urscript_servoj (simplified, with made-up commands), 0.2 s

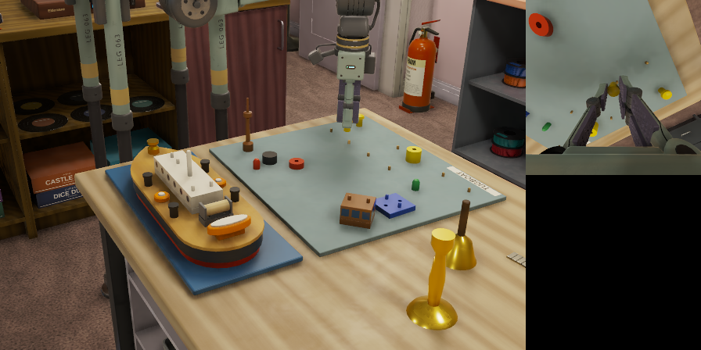R joints -83 96 85 119 82 92 94, 616 165 73, 0 0 -100, -76 65 0, 18. Torso joints 584. Base. Camera 1593 -656 587, -75 47 -46, 53 85 0
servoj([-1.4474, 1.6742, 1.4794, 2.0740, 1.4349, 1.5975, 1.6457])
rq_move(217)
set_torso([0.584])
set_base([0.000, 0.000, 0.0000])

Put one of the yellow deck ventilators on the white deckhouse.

servoj([-1.3599, 1.7280, 1.4171, 2.0570, 1.3589, 1.6288, 1.5437])
rq_move(233)
set_base([0.000, 0.000, -0.0003])
